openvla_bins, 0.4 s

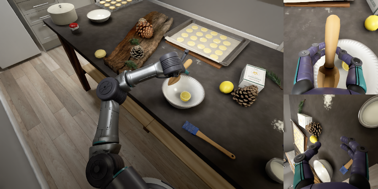R 409 123 393, 37 1 93, -15 99 5, 34, tips 0 -23 96, 8 22 97, -8 22 97. L 174 -107 610, 47 -6 88, 72 60 -34, 13, tips 0 12 96, 8 -13 96, -8 -11 97. Camera 556, 0 -61 -79

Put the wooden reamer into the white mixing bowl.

128 128 128 128 128 128 103 128 128 128 128 128 128 128 128 128 140 135 118 131 141 115 1 128 128 128 128 128 128 128 128 128
